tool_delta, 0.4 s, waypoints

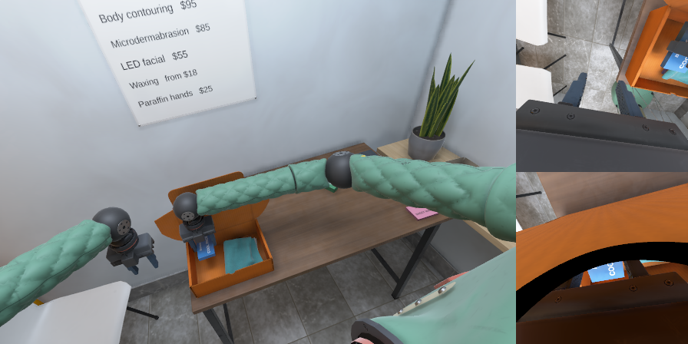R -284 748 514, 0 100 0, 95 0 30, 59. L -426 660 391, 0 100 0, 96 0 29, 50. Base. Camera 856, -7 64 77, 99 12 0

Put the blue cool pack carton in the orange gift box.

R499500530500500500498 L500500500 B500500500
